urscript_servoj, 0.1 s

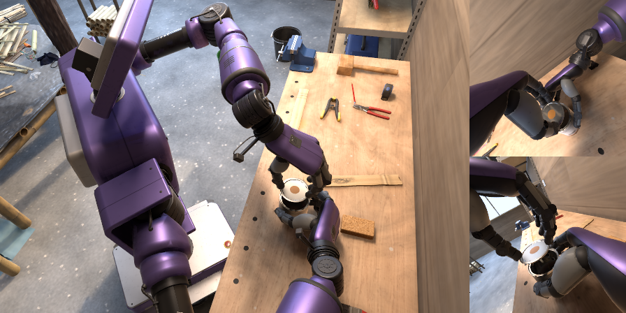R joints 101 103 -118 128 147 -31 -12, 486 -383 80, -16 85 -50, 98 18 0, 96, tips 27 19 218, 37 139 219, 7 143 219, -22 142 213, -48 156 191. L joints 110 -16 -87 93 71 -73 69, 483 -389 188, 0 0 -100, -71 71 0, 73, tips 25 -31 218, 37 -128 220, 7 -133 220, -22 -122 213, -48 -126 191. Torso joints 412. Camera 98 -839 1086, 23 58 -78, 89 -46 -8
servoj([1.7614, 1.7915, -2.0528, 2.2263, 2.5598, -0.5423, -0.2008]) # right
rq_move(109) # right
set_thumb([0.027, 0.019, 0.218]) # right
set_index([0.037, 0.139, 0.219]) # right
set_middle([0.007, 0.143, 0.219]) # right
set_ring([-0.022, 0.142, 0.213]) # right
set_little([-0.048, 0.156, 0.191]) # right
servoj([1.9239, -0.2743, -1.5240, 1.6160, 1.2343, -1.2670, 1.2122]) # left
rq_move(144) # left
set_thumb([0.025, -0.031, 0.218]) # left
set_index([0.037, -0.128, 0.220]) # left
set_middle([0.007, -0.133, 0.220]) # left
set_ring([-0.022, -0.122, 0.213]) # left
set_little([-0.048, -0.126, 0.191]) # left
set_torso([0.412])

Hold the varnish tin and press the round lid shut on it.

servoj([1.7620, 1.7922, -2.0541, 2.2252, 2.5628, -0.5427, -0.2028]) # right
rq_move(132) # right
set_thumb([0.029, 0.049, 0.215]) # right
set_index([0.036, 0.122, 0.218]) # right
set_middle([0.007, 0.135, 0.218]) # right
set_ring([-0.021, 0.137, 0.212]) # right
rq_move(166) # left
set_thumb([0.028, -0.062, 0.212]) # left
set_index([0.036, -0.110, 0.216]) # left
set_middle([0.007, -0.122, 0.218]) # left
